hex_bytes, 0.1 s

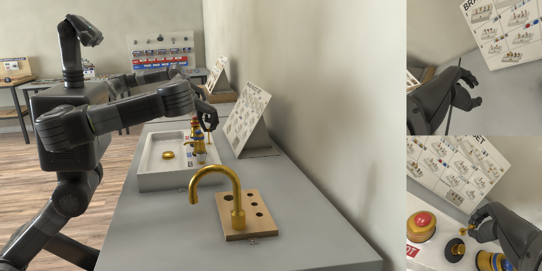R -3 375 1158, 2 100 3, 100 -2 9, 7, tips 15 35 125, 24 58 126, 6 56 125, -10 43 56, -22 42 51. L -54 368 1547, 0 100 0, -88 0 -48, 29, tips 15 -25 125, 23 -69 125, 7 -69 125, -10 -40 66, -21 -39 60. Base. Camera 519, -2 33 94, 100 6 0

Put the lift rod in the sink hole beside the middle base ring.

800800800800800800FFF7F47E680A80080080080480F804800800800800800800800800800800800800B2B800800800800800800800800800800800800800800800800800800
